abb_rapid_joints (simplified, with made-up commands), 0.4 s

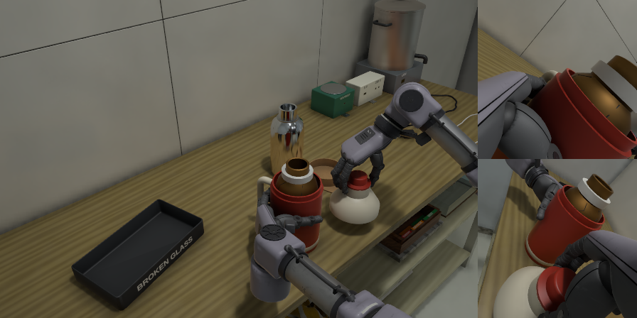R joints 34 19 89 48 -96 -42, 590 -311 893, 0 1 -100, 62 78 1, 51, tips 14 14 124, 23 80 125, 5 80 125, -12 43 56, -28 40 51. L joints 46 -19 38 70 -43 -5, 669 -168 885, -10 -98 -18, -99 10 -1, 96, tips 15 17 121, 26 -108 121, 5 -107 124, -16 -108 121, -40 -101 103. Torso joints 404. Base. Camera 295 433 1484, 55 -62 -56, -76 -64 -4
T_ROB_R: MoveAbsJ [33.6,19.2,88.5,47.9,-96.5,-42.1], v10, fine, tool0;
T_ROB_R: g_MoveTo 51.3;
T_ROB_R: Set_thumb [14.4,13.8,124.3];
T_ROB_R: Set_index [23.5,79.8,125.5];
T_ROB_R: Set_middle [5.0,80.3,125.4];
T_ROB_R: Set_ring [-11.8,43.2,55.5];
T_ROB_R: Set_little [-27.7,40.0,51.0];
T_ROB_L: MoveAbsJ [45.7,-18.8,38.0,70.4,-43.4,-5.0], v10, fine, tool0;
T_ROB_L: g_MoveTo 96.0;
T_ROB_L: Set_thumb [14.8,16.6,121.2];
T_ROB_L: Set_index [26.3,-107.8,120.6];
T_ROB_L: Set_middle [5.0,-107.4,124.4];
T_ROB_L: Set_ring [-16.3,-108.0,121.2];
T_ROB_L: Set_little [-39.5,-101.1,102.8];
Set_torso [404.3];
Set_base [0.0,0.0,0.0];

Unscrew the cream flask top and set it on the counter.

T_ROB_R: MoveAbsJ [31.4,18.0,84.6,46.2,-91.9,-46.0], v150, fine, tool0;
T_ROB_R: g_MoveTo 36.6;
T_ROB_R: Set_thumb [20.8,59.8,108.2];
T_ROB_R: Set_index [21.5,55.5,120.5];
T_ROB_R: Set_middle [5.0,55.8,118.2];
T_ROB_R: Set_ring [-11.6,42.4,56.2];
T_ROB_R: Set_little [-27.4,39.7,51.4];
T_ROB_L: MoveAbsJ [45.8,-18.8,37.7,70.4,-43.5,-4.7], v10, fine, tool0;
T_ROB_L: g_MoveTo 94.6;
T_ROB_L: Set_thumb [15.3,-11.2,127.1];
T_ROB_L: Set_index [35.2,-94.7,123.7];
T_ROB_L: Set_middle [6.0,-92.3,125.5];
T_ROB_L: Set_ring [-21.3,-97.9,123.8];
T_ROB_L: Set_little [-48.5,-97.9,103.4];
Set_base [0.1,-0.1,0.0];
